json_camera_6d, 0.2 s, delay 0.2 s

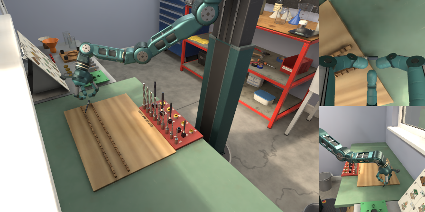R -379 -46 1081, -1 80 59, 43 -53 73, 18, tips 0 -17 137, 15 8 137, -15 9 137. Base. Camera 657, 1 -80 -60
{"arm": {"position": [-0.379, -0.046, 1.081], "rotation": [-0.901, -0.265, 0.343, 0.434, -0.532, 0.727], "gripper": 0.018, "thumb": [0.000, -0.017, 0.137], "index": [0.015, 0.008, 0.137], "middle": [-0.015, 0.009, 0.137]}, "base": [0.000, 0.000, 0.000]}

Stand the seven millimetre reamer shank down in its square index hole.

{"arm": {"position": [-0.379, -0.021, 1.099], "rotation": [-0.901, -0.271, 0.339, 0.434, -0.539, 0.722], "gripper": 0.017, "thumb": [0.000, -0.017, 0.137], "index": [0.014, 0.009, 0.137], "middle": [-0.015, 0.008, 0.136]}, "base": [0.000, 0.000, 0.000]}
